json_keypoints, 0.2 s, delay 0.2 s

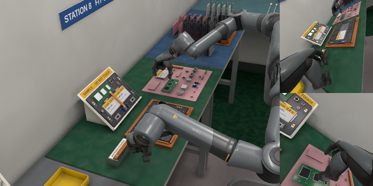R 601 -168 65, 0 -1 -100, 97 -24 0, 40, tips 17 8 123, 27 85 125, 6 44 75, -13 40 67. L 501 428 76, 0 -1 -100, -70 71 -1, 9, tips 17 -28 107, 26 -64 109, 6 -44 74, -13 -40 66. Base. Camera 184 1219 869, 31 -79 -53, -94 -34 -5
{"right": {"points": [600.8, -166.6, 185.1, 571.8, -160.9, 65.0, 629.9, -175.1, 65.3], "thumb": [16.7, 7.8, 123.5], "index": [27.0, 84.7, 125.0], "middle": [5.6, 43.6, 74.9], "ring": [-13.1, 40.3, 66.7]}, "left": {"points": [501.0, 428.6, 196.2, 490.7, 438.1, 76.1, 511.1, 417.2, 76.3], "thumb": [17.3, -28.2, 107.5], "index": [25.5, -64.3, 108.9], "middle": [5.6, -43.7, 74.4], "ring": [-13.1, -40.5, 66.4]}, "base": [0.0, 0.0, 0.000]}

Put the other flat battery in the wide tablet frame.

{"right": {"points": [623.5, -268.9, 180.7, 595.4, -262.6, 60.5, 653.2, -276.9, 60.9], "thumb": [17.1, 7.9, 123.5], "index": [27.1, 84.9, 125.0], "middle": [5.6, 43.9, 74.2], "ring": [-13.4, 41.0, 66.0]}, "left": {"points": [500.9, 428.7, 195.8, 490.4, 438.5, 75.7, 511.2, 417.3, 75.9], "thumb": [17.4, -28.3, 107.5], "index": [25.9, -64.3, 108.9], "middle": [5.6, -43.7, 74.5], "ring": [-13.2, -40.5, 66.5]}}
